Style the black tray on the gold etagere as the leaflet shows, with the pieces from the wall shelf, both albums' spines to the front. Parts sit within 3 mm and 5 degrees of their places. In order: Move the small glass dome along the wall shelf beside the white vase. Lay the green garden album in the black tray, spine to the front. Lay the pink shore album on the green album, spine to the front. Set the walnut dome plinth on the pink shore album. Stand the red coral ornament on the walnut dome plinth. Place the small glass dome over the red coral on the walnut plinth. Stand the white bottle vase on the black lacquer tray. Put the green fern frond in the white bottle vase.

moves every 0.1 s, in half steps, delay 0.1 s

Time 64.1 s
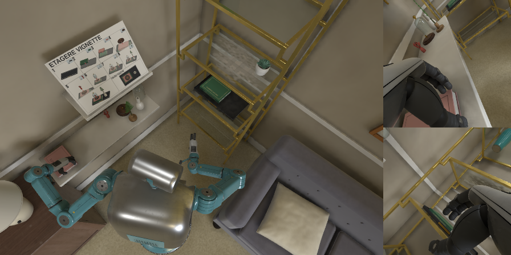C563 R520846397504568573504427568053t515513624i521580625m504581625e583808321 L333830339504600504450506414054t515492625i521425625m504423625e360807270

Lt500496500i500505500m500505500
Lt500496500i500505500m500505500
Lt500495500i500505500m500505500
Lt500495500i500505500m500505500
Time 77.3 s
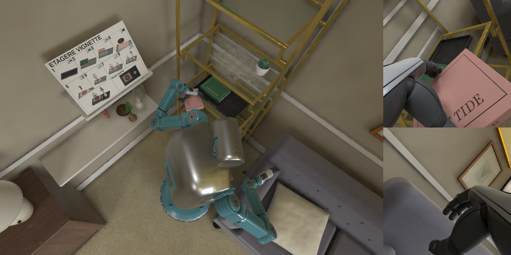C563 R652846341566568530562427528053t515513624i521580625m504581625e614808251 L520829471504600501404504472096t518527616i522384618m505385621e464812411

L550508594502476499500
L551510587502476499500
L556516569502474499500
L558524550503474501500
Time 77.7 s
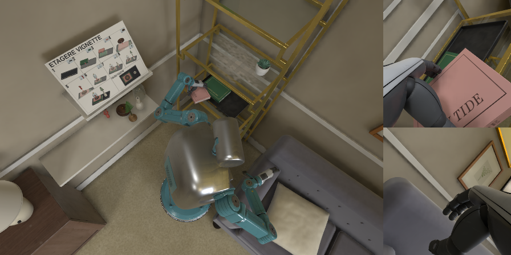C563 R652846341566568530562427528053t515513624i521580625m504581625e614808251 L531831491504600501410504456096t518526616i522384618m505385621e470811427

L561530532503474501500
L562534520502474499500
L562534516502474499500
L559534515502474499500e542524514
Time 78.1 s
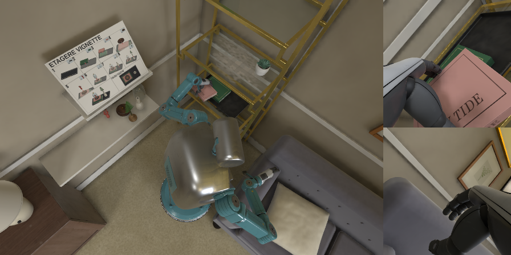C563 R652846341566568530562427528053t515513624i521580625m504581625e614808251 L544838499503600502420503440096t518526616i522384618m505385621e477814434

L552528512502478499500
L539520509502484499500
L520508504t495481506
hold
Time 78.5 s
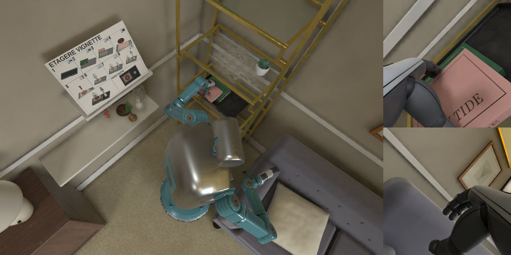C563 R652846341566568530563427528053t515513624i521580625m504581625e614808251 L554845501502600503431504428096t518526616i522384618m505385621e485817437

L500498500
hold
L503498501
L510498508
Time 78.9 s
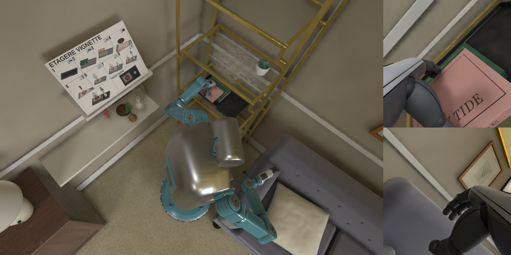C563 R652846341566568530562427528053t515513624i521580625m504581625e614808251 L555845502502600503431504428096t517525616i522384618m505385621e485818437

L518500520
L529504531
L537504538502500499500
L539504542
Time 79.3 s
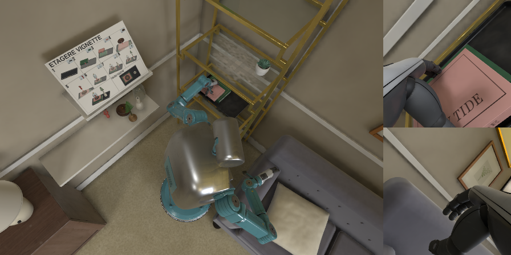C563 R652846341566568530562427528053t515513624i521580625m504581625e614808251 L560846506502600503431504428096t517525616i522384618m505385621e489817441

L539506542503502501500
L535508537
L526512528
L516514515502500499500
